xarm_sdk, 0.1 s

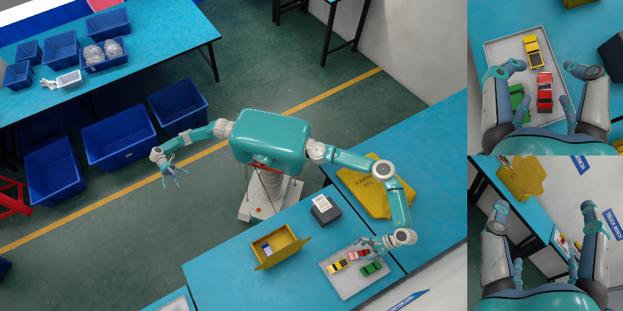R 418 -405 204, 50 86 -7, 86 -50 9, 126, tips 0 -73 123, 72 0 123, 0 72 123, -72 0 123. L 447 578 110, 30 -57 -76, -36 -81 46, 77, tips 0 45 123, 45 0 123, 0 -45 123, -45 0 123. Base. Camera 901 278 1522, -46 -28 -84, -35 93 -12
right.set_servo_cartesian([417.7, -405.2, 204.2, 129.2, -83.6, 110.7])
right.set_gripper_position(850)
right.move_thumb(0.0, -72.6, 123.2)
right.move_index(72.4, 0.0, 123.3)
right.move_middle(0.0, 72.4, 123.3)
right.move_ring(-72.4, 0.0, 123.3)
left.set_servo_cartesian([447.5, 577.5, 110.2, 148.8, -26.8, -8.8])
left.set_gripper_position(518)
left.move_thumb(0.0, 45.0, 123.0)
left.move_index(44.7, 0.0, 123.0)
left.move_middle(0.0, -45.3, 122.9)
left.move_ring(-45.4, 0.0, 123.1)
base.move(0.0, 0.0, 0.0)

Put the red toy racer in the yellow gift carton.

right.set_servo_cartesian([417.7, -405.1, 204.2, 129.0, -83.6, 110.8])
left.set_servo_cartesian([451.4, 569.7, 89.9, 148.8, -26.8, -8.7])
left.set_gripper_position(551)
left.move_thumb(0.0, 48.0, 123.0)
left.move_index(47.7, 0.0, 123.0)
left.move_middle(0.0, -47.3, 122.9)
left.move_ring(-47.4, 0.0, 123.1)
